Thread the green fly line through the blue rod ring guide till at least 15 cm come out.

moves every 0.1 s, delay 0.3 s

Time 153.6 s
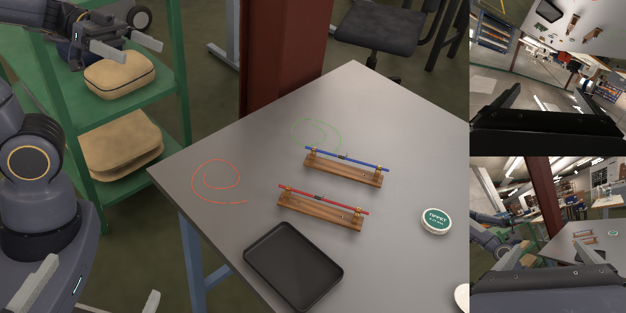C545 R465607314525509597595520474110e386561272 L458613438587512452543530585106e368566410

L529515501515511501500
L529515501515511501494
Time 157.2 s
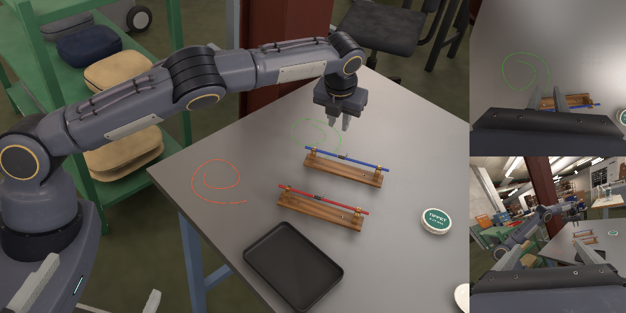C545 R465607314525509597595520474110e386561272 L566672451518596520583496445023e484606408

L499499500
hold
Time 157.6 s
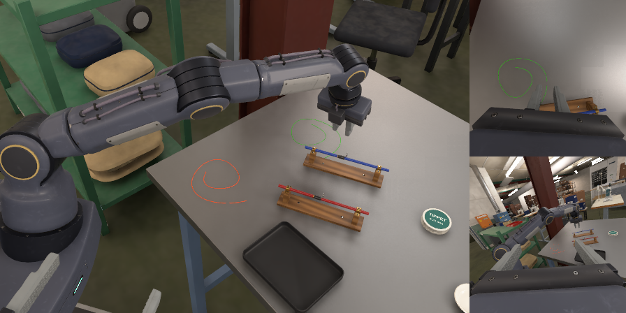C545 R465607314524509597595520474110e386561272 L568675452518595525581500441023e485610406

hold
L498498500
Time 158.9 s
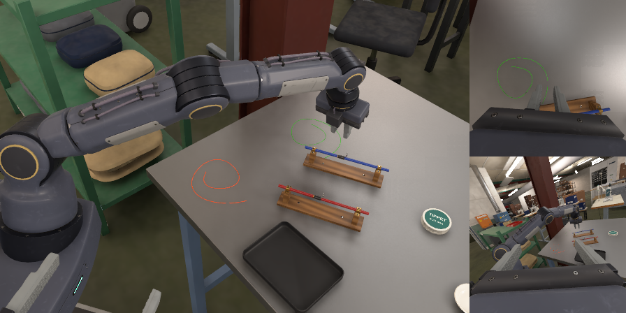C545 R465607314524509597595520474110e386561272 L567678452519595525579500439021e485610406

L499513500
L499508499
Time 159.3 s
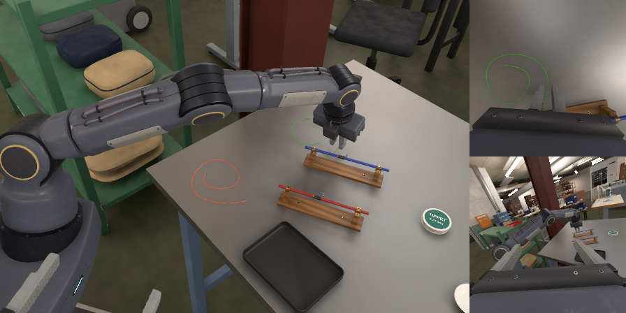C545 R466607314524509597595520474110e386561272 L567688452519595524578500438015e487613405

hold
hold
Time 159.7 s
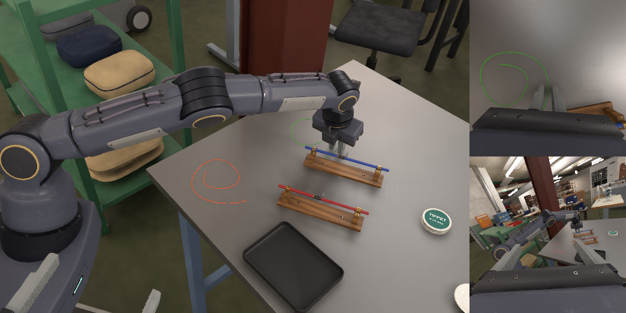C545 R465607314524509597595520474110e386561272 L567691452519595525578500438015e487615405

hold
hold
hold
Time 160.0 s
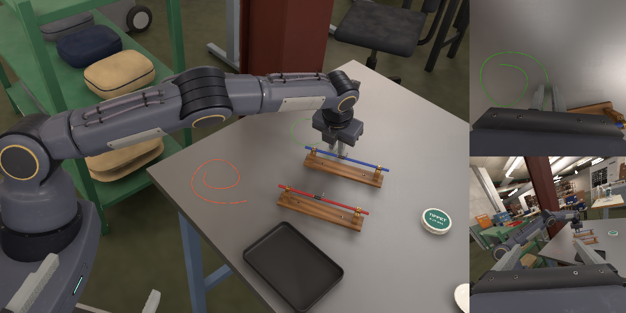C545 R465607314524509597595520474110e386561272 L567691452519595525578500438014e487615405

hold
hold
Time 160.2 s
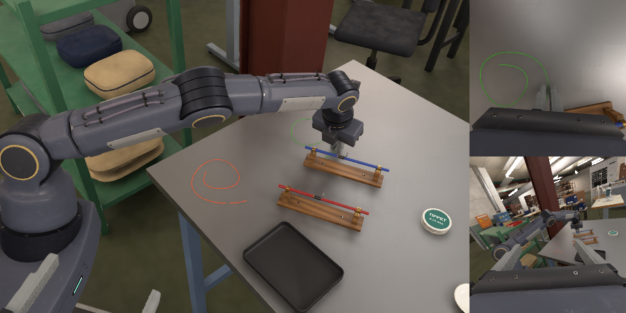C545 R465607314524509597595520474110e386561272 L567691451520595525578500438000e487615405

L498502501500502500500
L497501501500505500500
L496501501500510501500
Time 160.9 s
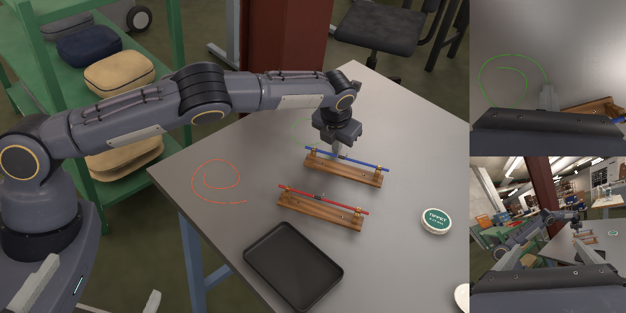C545 R466607314524509597595520474110e386561272 L567691451522595522571500430000e486613406

L492499501500519500500e495490508
L492499501500519500500
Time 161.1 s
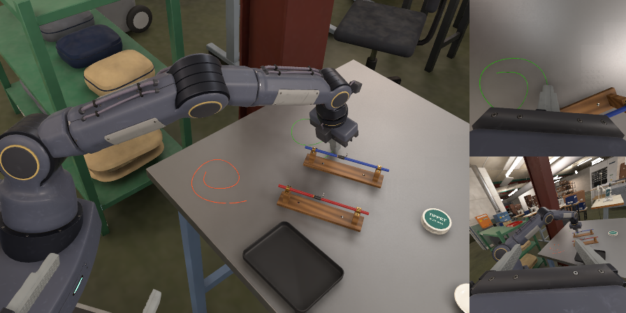C545 R465607314524509597595520474110e386561272 L566691451525595519562500422000e485610407

L492499500500519500500
L491500499500518500500
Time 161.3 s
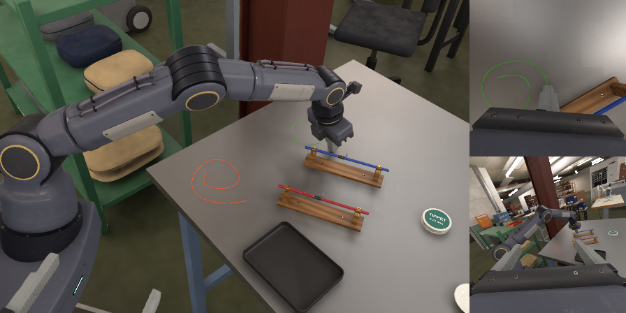C545 R465607314524509597595520474110e386561272 L564691452526595516551500414000e484607409

L489500498500517500500
L488501498500514500500
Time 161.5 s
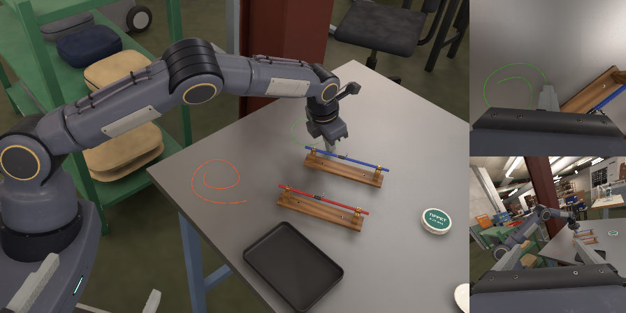C545 R465607314524509597595520474110e386561272 L563691452529595512538500408000e483605410

L488502497500510501515
L490502497500506501500
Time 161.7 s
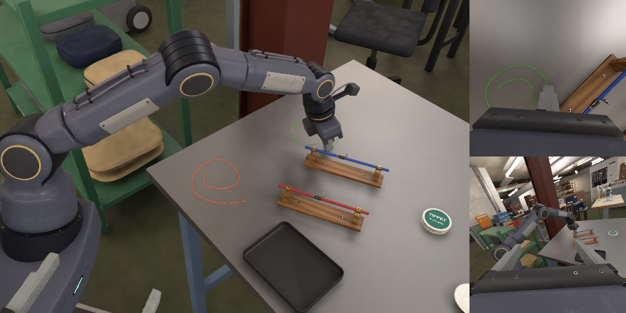C545 R465607314524509597595520474110e386561272 L561691452530595508526500403000e481602413

hold
hold
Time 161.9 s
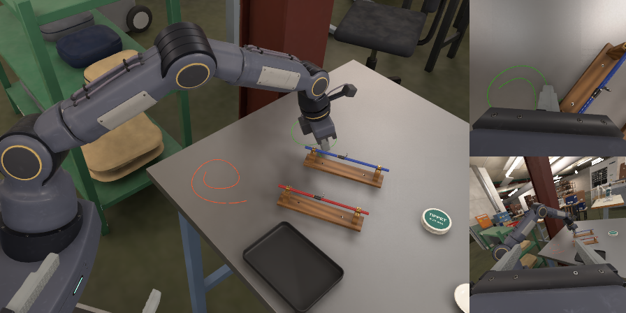C545 R465607314524509597595520474110e386561272 L560691451532595505517500401000e479600415

hold
L499502498499499503500
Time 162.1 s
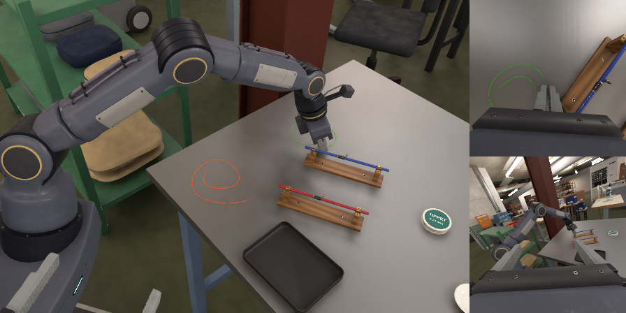C545 R465607314524509597595520474110e386561272 L558691451532595505513501401012e478598416

L499503498498497506500
L499503499497494509500
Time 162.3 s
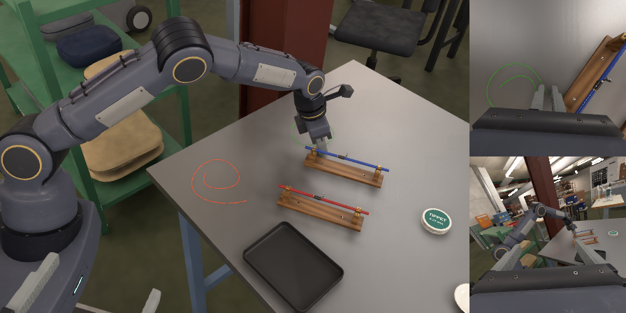C545 R465607314524509597595520474110e386561272 L558691451532595505513501401014e478598416

L499503499497492512500
L500503500497491514500
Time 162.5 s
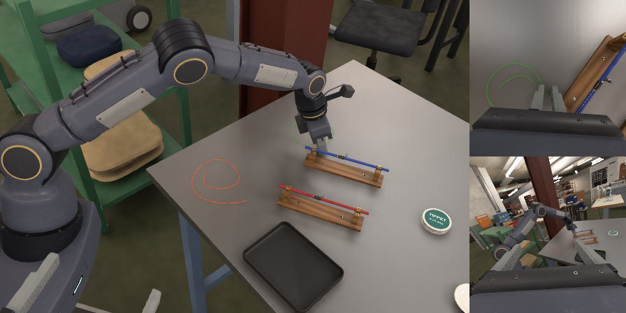C545 R465607314524509597595520474110e386561272 L558691451529596505514501401014e478599416

L500503500496492514500
L500502500497493512500
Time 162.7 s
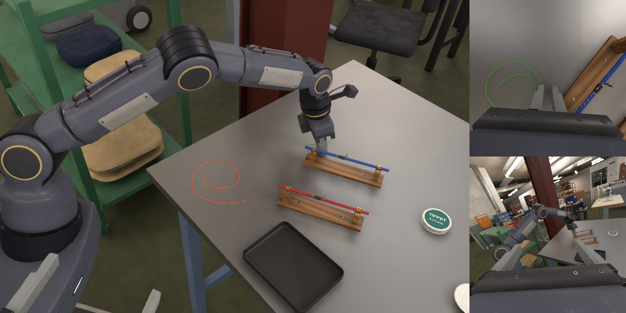C545 R465607314525509597595520474110e386561272 L558691451522597504518500402015e480602416

L500502500498494508500
L499502500499496505500
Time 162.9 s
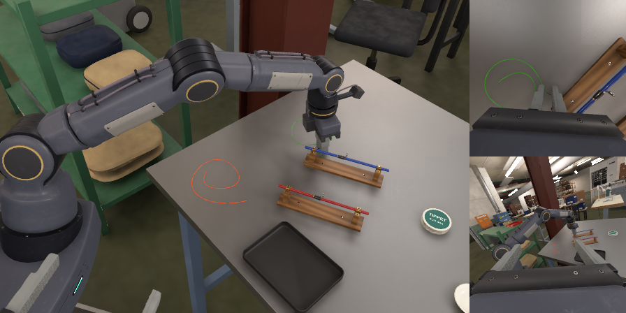C545 R465607314525509597595520474110e386561272 L558691451511599502524500403015e483608416

hold
hold
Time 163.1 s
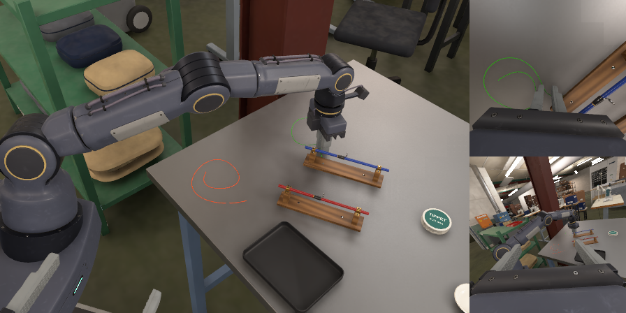C545 R465607314525509597595520474110e386561272 L558691451503600501528500404015e485616418

L499500500
L499495500500497499500
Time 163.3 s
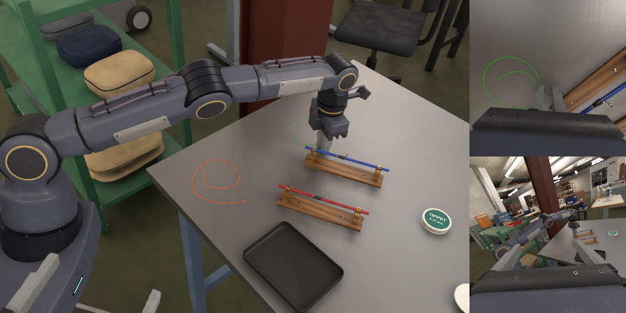C545 R465607314525509597595520474110e386561272 L558691451500600500530500405014e486621420

L499490501501493498500
L500490501502488497500
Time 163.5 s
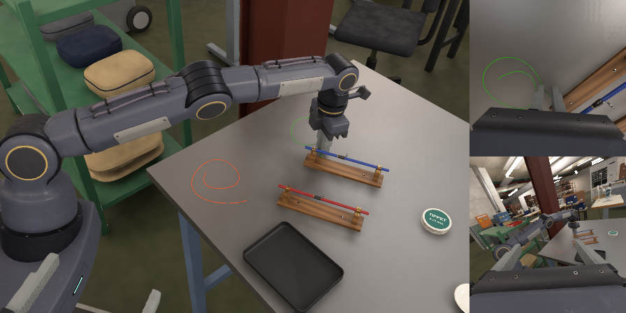C545 R465607314524509597595520474110e386561272 L558691451500600500530500405014e486622420

L500493502502485497500
L500497503501484497500
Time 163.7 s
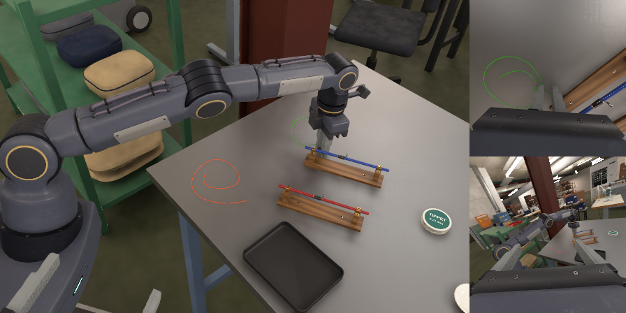C545 R466607314524509597595520474110e386561272 L558690451501600500533500406015e486621420

L501497503501484497500
L501497502501487498500
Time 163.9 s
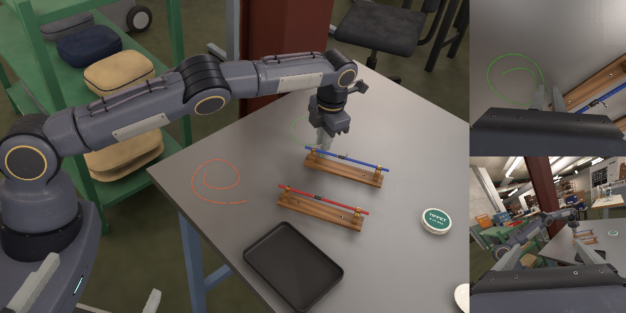C545 R465607314524509597595520474110e386561272 L558689452503600502542501409015e486618419

L500498501501491499500
hold
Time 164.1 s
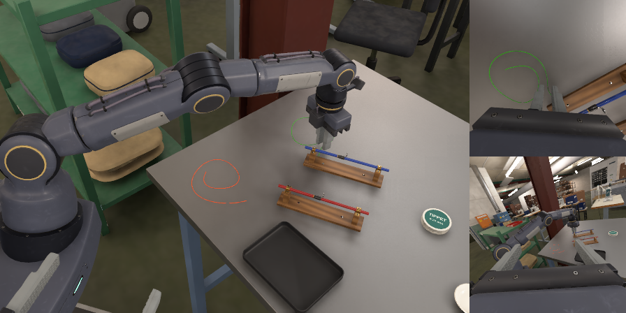C545 R465607314524509597595520474110e386561272 L558688453504600503552500414015e485617419

hold
hold
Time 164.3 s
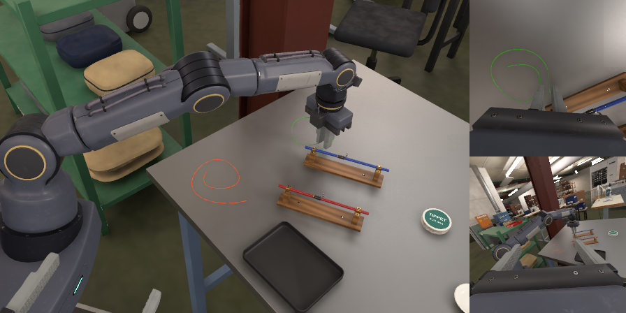C545 R465607314524509597595520474110e386561272 L559688453505600504559500419015e485616418

L499500499499497500500
L499501499499494501500
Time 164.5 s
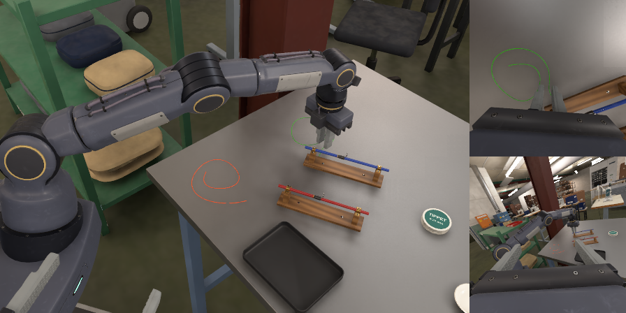C545 R465607314524509597595520474110e386561272 L559688453505600504561500421015e485616418

L500502499498491502500
L500502499498489502500
L500503498498490502500
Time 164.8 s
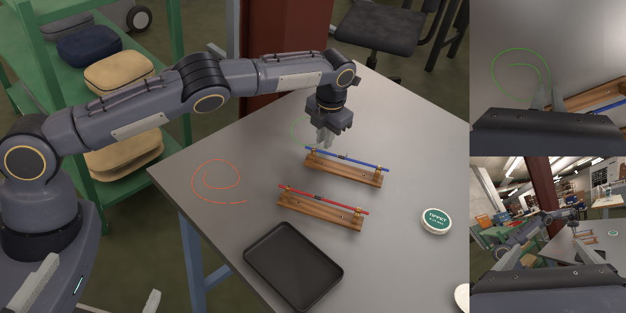C545 R465607314524509597595520474110e386561272 L559688453505600504562500422015e485616418

L499503498498493502500
L499506499499496501500
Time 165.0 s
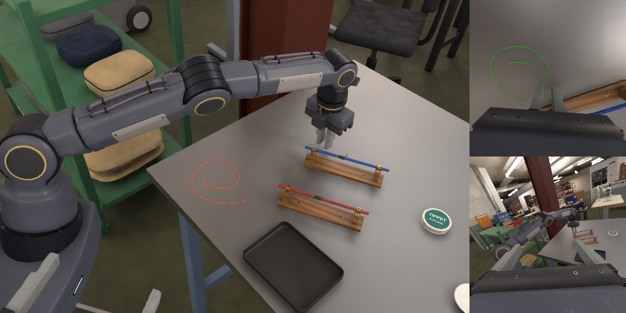C545 R465607314524509597595520474110e386561272 L559689453504600503567500426015e486619419

L499507500
hold
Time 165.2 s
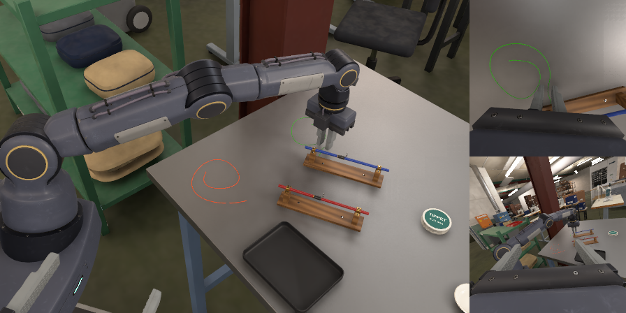C545 R465607314524509597595520474110e386561272 L559689453502600502572500431015e486622420

hold
hold
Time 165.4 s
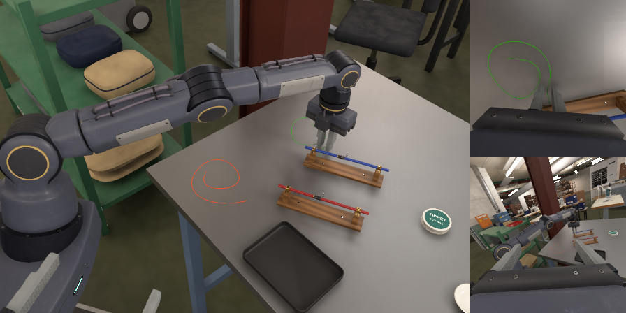C545 R465607314524509597595520474110e386561272 L559691453501600501575500433015e487625422

L499501502500497500500
L499500504500494500500
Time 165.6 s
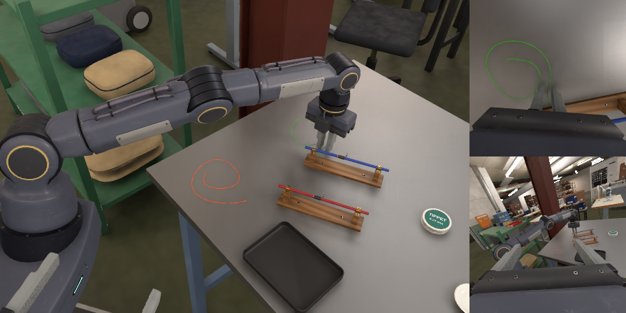C545 R465607314524509597595520474110e386561272 L559691453501600501575500434015e487626422

L499500505501493499500
L499500505501495499485
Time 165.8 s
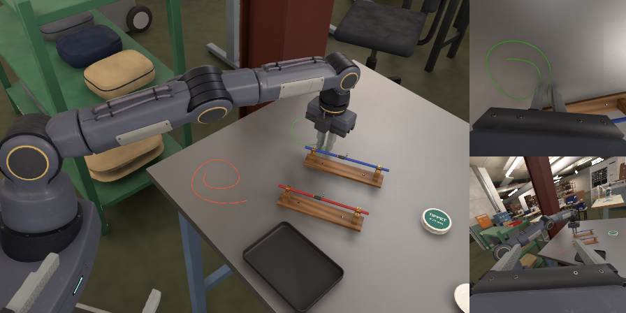C545 R465607314524509597595520474110e386561272 L559691453501600501575500434014e487626422

hold
hold
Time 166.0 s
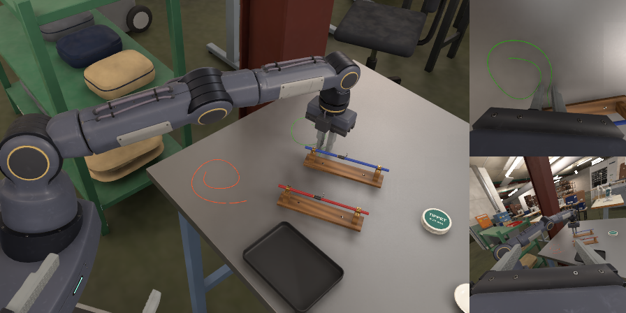C545 R465607314525509597595520474110e386561272 L559691453501600501578500438015e487627423

hold
hold
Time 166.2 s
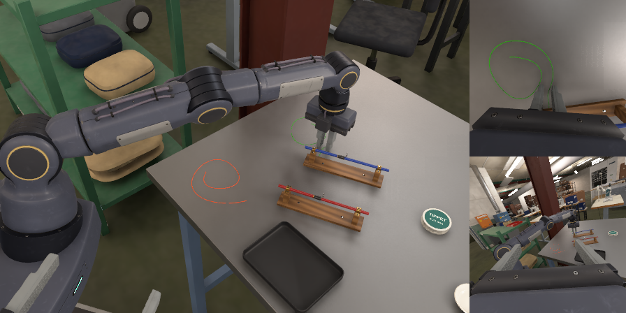C545 R465607314525509597595520474110e386561272 L559691454501600502580500440014e487626422

hold
L499499500500499500500
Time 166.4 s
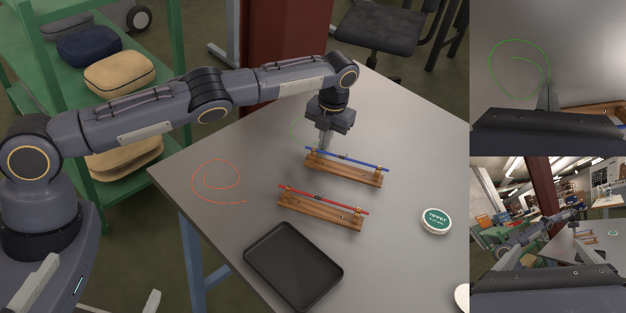C545 R465607314524509597595520474110e386561272 L559691454501600501580500440000e486627423

L498490500500497499500
L498479500501494497500
L497466499501491495500
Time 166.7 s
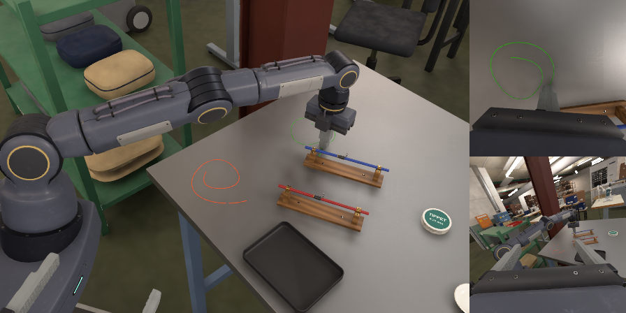C545 R465607314524509597595520474110e386561272 L559691454501600502580500440000e486627423

L496463499501488494500
L496466499502486493500
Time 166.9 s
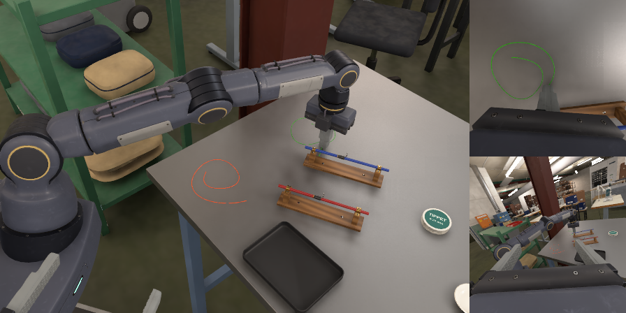C545 R466607314524509597595520474110e386561272 L559691455501600502581500441000e486626423

L496476497502485493500e492468482
L496483496501484493500e491473481
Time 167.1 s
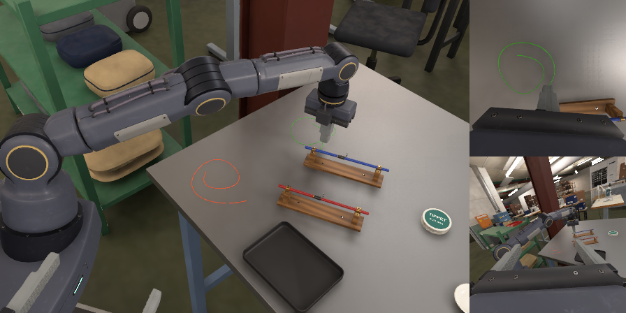C545 R465607314524509597595520474110e386561272 L559684455504600502585498447000e485618421

L496487495501483492500
L496490495502482492500
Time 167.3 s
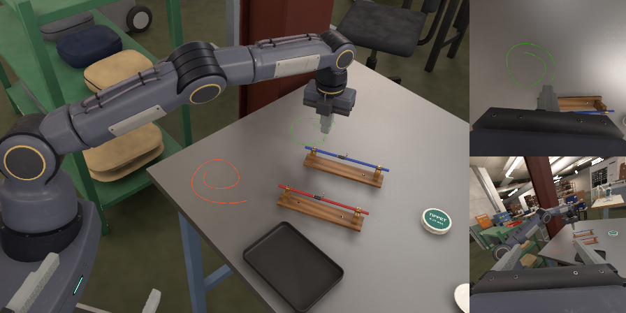C545 R465607314524509597595520474110e386561272 L558677455509599504590494456000e483609418

L496494494502482492500
L496497493502482492500
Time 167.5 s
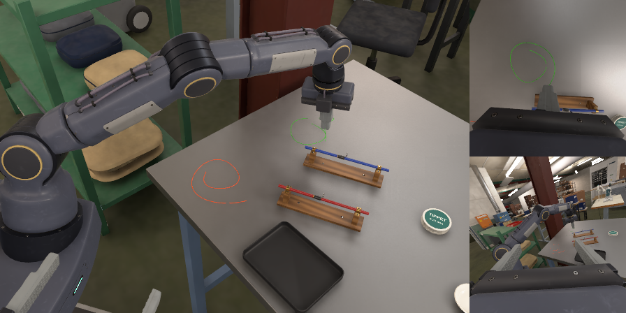C545 R465607314524509597595520474110e386561272 L558674454514599506594489466000e481603414

L497499493501483492500
L497499494501483492500
